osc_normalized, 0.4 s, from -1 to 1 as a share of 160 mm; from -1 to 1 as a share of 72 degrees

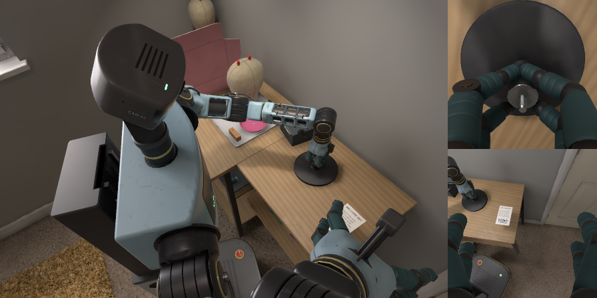R 341 -262 529, 65 36 -67, 48 -88 -1, 112, tips 19 -66 131, 19 66 131, -19 66 131, -19 -66 131. L 524 205 53, 0 0 -100, 80 60 0, 0, tips 20 4 129, 19 -8 130, -19 -8 130, -19 9 130. Base. Camera 170 -363 934, 1 64 -77, 97 -19 -14

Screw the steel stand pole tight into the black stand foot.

[0.000, 0.000, 0.000, 0.000, 0.000, 0.000, -1.00, 0.000, 0.000, 0.000, 0.000, 0.000, 0.000, 0.000, 0.000, 0.000, 0.000, 0.000, 0.000, 0.000, 0.000, 0.000, 0.002, -0.005, -0.195, 1.00, 0.000, 0.000, 0.000, 0.000, 0.000, 0.000, 0.000, 0.000, 0.000, 0.000, 0.000, 0.000, 0.000, 0.000, 0.000]
